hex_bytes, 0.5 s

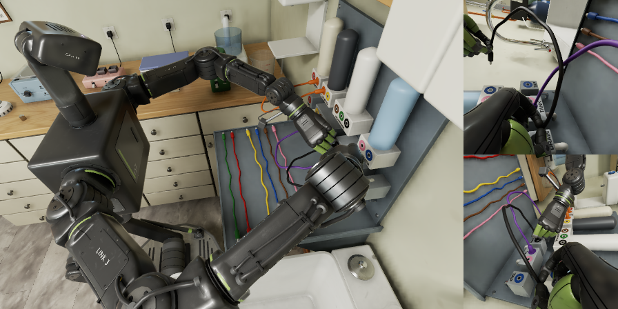R 213 447 326, 62 78 7, -11 0 99, 0, tips 17 38 106, 19 53 108, 7 45 63, -10 43 56, -22 41 51. L 235 545 524, 69 73 0, -10 10 99, 0, tips 18 -37 105, 19 -52 107, 7 -45 63, -10 -43 55, -22 -42 50. Base. Camera 676, -7 72 69, 100 9 0

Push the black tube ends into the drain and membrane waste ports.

80C8067EB8017F97FFFFF8008008008008008008008008008008008008008008007C981582D7F47DF7F8FFF8027E87EE8018167F48008008008008008008008008007FC802800
